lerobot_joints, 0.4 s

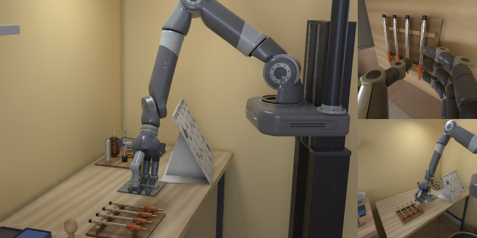R joints 22 48 21 121 69 21 26, 549 128 93, 19 52 -83, -30 -78 -56, 19, tips 0 -22 175, 30 20 178, 0 20 178, -30 20 178. Torso joints 788. Base. Camera 544 1618 656, -8 -97 -22, -100 8 2
{"j1.pos": 21.6, "j2.pos": 48.5, "j3.pos": 21.3, "j4.pos": 120.6, "j5.pos": 68.6, "j6.pos": 20.8, "j7.pos": 25.5, "grip.pos": 12, "thumb_x.pos": 0.0, "thumb_y.pos": -22.4, "thumb_z.pos": 175.5, "index_x.pos": 30.3, "index_y.pos": 19.9, "index_z.pos": 177.8, "middle_x.pos": 0.0, "middle_y.pos": 19.9, "middle_z.pos": 177.9, "ring_x.pos": -30.3, "ring_y.pos": 20.2, "ring_z.pos": 178.0, "t1.pos": 787.8, "forward.pos": 0.0, "left.pos": 0.0, "turn_left.pos": 0.0}

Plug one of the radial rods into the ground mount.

{"j1.pos": 23.8, "j2.pos": 55.4, "j3.pos": 25.1, "j4.pos": 118.1, "j5.pos": 75.7, "j6.pos": 15.3, "j7.pos": 18.2, "grip.pos": 12, "thumb_x.pos": 0.0, "thumb_y.pos": -21.0, "thumb_z.pos": 175.5, "index_x.pos": 30.3, "index_y.pos": 18.0, "index_z.pos": 177.9, "middle_x.pos": 0.0, "middle_y.pos": 18.0, "middle_z.pos": 177.9, "ring_x.pos": -30.3, "ring_y.pos": 18.3, "ring_z.pos": 178.0, "t1.pos": 787.8, "forward.pos": -0.2, "left.pos": 0.0, "turn_left.pos": 0.0}
